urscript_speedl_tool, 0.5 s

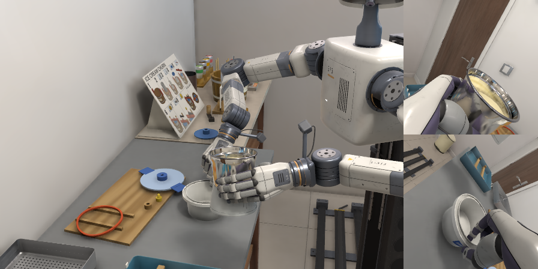R 17 730 1308, -29 96 3, -34 -7 -94, 4, tips 16 33 124, 16 57 126, 7 45 63, -10 43 56, -22 41 51. L 56 532 966, -82 34 46, 55 22 81, 87, tips 19 8 124, 19 -95 125, 3 -93 126, -13 -97 122, -28 -94 108. Base. Camera 799, -1 40 92, 100 3 0

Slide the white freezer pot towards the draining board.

speedl(in_tool([-0.001, 0.001, -0.001, 0.00, 0.00, 0.00]), a=5) # right
rq_move(255) # right
set_thumb([-0.002, -0.023, 0.006]) # right
set_index([-0.004, 0.022, 0.009]) # right
set_middle([0.000, 0.000, 0.000]) # right
set_ring([0.000, 0.000, 0.000]) # right
set_little([0.000, 0.000, 0.000]) # right
speedl(in_tool([-0.002, 0.006, 0.013, -0.01, -0.01, 0.02]), a=5) # left
rq_move(63) # left
set_thumb([0.000, 0.000, 0.000]) # left
set_index([0.000, 0.000, 0.000]) # left
set_middle([0.000, 0.000, 0.000]) # left
set_ring([0.000, 0.000, 0.000]) # left
set_little([0.000, 0.000, 0.000]) # left
set_base([0.000, 0.000, 0.000])
